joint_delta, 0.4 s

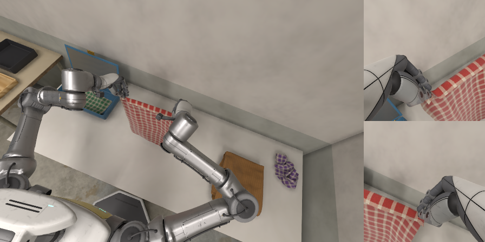R joints 78 73 -43 130 73 -83 81, 600 -189 1294, 14 26 -96, 99 -4 14, 0, tips 18 48 133, 25 57 135, 6 57 135, -11 52 131. L joints 75 46 -31 125 65 -99 75, 602 66 1294, 8 -28 -96, -98 17 -13, 0, tips 18 -45 134, 24 -59 136, 6 -57 135, -11 -52 132. Torso joints 757. Base. Camera 197 -263 1982, 48 4 -87, 32 -94 14

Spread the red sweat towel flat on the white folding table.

R500500500500500499500500t501514493i498491497m500496498 L500500500501500500500501t502482492i498514495m500505497r500500500 B504506486
